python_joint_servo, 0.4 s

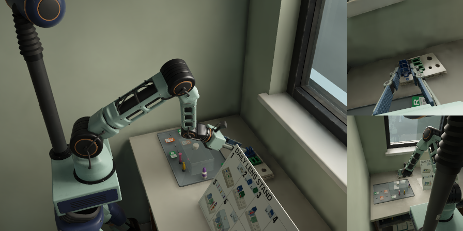R joints 11 54 27 120 23 -50 150, 643 91 88, 81 0 -59, 0 -100 1, 33. Torso joints 385. Base. Camera 63 -978 1110, 22 79 -58, 96 -29 -4
arm.servo_j([0.191, 0.942, 0.478, 2.087, 0.401, -0.877, 2.612])
arm.gripper.move(0.033)
torso.move(0.385)
base.move(0.000, 0.000, 0.000)

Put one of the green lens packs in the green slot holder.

arm.servo_j([0.144, 0.862, 0.464, 2.133, 0.756, -0.716, 2.516])
arm.gripper.move(0.054)
